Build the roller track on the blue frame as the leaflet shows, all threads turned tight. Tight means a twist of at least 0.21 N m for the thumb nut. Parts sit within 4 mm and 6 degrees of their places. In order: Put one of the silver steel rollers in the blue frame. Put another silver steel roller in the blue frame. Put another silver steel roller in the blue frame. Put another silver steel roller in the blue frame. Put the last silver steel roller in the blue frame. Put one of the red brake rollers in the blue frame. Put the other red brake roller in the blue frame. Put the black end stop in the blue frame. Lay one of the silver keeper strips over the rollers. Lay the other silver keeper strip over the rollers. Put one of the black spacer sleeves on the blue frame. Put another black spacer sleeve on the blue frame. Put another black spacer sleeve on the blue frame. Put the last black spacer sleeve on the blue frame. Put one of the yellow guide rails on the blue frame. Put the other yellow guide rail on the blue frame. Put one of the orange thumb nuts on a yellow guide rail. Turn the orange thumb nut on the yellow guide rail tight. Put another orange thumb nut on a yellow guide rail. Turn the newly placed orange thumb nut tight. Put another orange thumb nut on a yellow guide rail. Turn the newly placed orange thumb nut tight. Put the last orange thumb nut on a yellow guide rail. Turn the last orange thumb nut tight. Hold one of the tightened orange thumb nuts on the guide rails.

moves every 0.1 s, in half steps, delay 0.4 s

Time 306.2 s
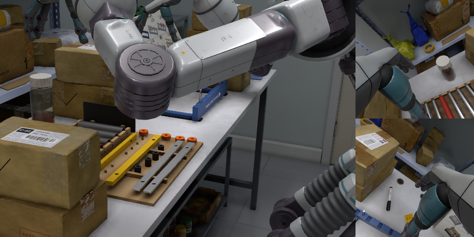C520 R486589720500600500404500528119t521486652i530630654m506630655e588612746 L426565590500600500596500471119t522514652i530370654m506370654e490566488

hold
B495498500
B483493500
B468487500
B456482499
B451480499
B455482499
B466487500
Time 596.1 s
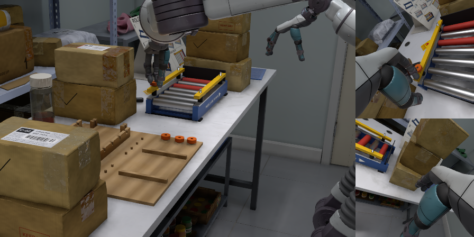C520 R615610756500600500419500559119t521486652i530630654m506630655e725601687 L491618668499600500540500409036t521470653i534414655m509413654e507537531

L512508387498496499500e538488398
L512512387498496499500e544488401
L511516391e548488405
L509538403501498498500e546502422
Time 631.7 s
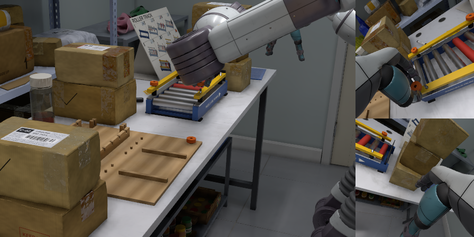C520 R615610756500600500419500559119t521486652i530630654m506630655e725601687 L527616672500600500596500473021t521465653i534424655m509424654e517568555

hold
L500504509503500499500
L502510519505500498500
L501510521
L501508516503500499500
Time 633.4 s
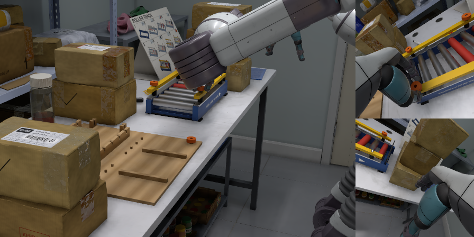C520 R615610756500600500419500559119t521486652i530630654m506630655e725601687 L528621677501600502596500473021t522465653i534424655m508424655e518571557

Lt500501500i500499500m500499500
hold
Lt500501500i500499500m500498500
Li500499500
Lt500503500i500497500m500497500
Lt500506499i499492499m500493500
Lt500504500
Lt500501500i499496500
L503500504t500498500i500499500
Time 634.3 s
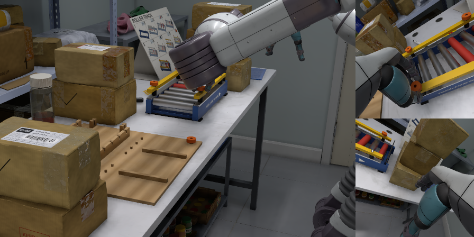C520 R615610756500600500419500559119t521486652i530630654m506630655e725601687 L528622677501600502596500473026t521468654i534421655m508422655e518571557

L522504518497498501500t500497500
L535506533495498502500
L503506538m501500500
L457504523e492486512
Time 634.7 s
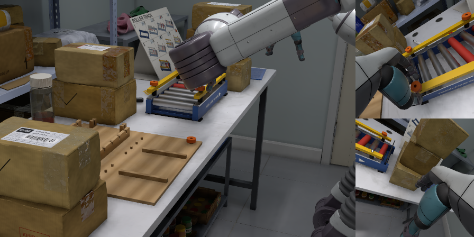C520 R615610756500600500419500559119t521486652i530630654m506630655e725601687 L528622677501600502596500473036t521471653i533415655m508416655e518571557

L441500470e483480458
L462498425e487484419
L511500420e499502428
L546500454t491490498e507512472
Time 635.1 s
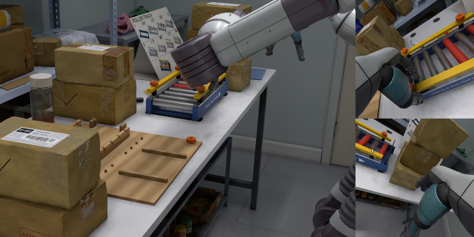C520 R615611757500600500419500559119t521486652i530630654m506630655e725601687 L528623683500600500597500474034t521469653i534415655m509415655e519572564

L560502524500500500500e512518542
L537502577t500499500e512512582
L495502580i500506499e504498572
L456502543i500506499e494488524
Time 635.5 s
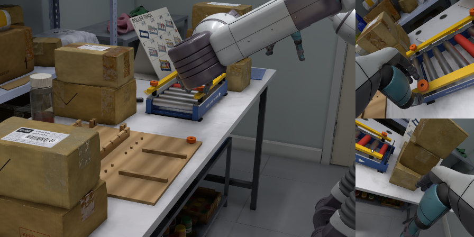C520 R615610756500600500419500559119t521486652i530630654m506630655e725601687 L528622670500600501597500474034t521470654i534415655m509415655e518571553

L442500473i500502500e488486458
L461496422e488488418
L509500420i500499500e497502427
L546502454t491491498e506512470
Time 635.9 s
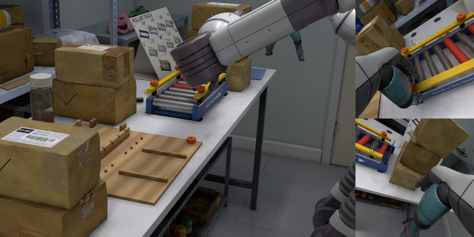C520 R615611757500600500419500559119t521486652i530630654m506630655e724600687 L529623682500600500597500475034t521469653i534415655m509414655e520572564

L561502526t497496499e512518542
L537500577t499499500e512512582
L493502580i500506499e504498572
L456502543t501500500i500507499e494486524
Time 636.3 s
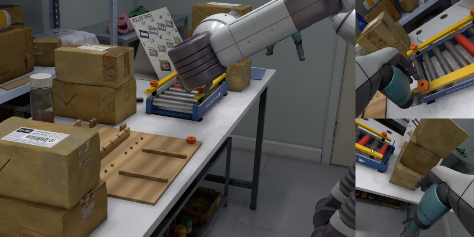C520 R615610756500600500419500559119t521486652i530630654m506630655e725601687 L526622671500600501597500475035t522471654i534416655m509415655e518570553

L442500473i500502500e488484458
L462498425e488490418
L509500421i500499500e497502427
L546502454t491491499e506512470
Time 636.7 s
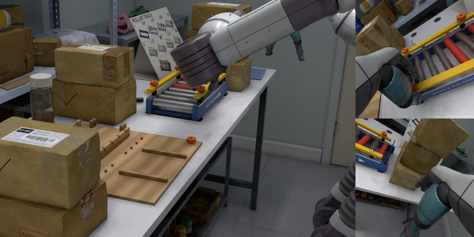C520 R615611757500600500419500559119t521486652i530630654m506630655e724601687 L529623682500600500597500475034t521469653i534415654m509414655e520572564

L559500525t497496499e511516539
L538502575t499499500e512512582
L495502580e504500572
L456502543i500506499e494488524
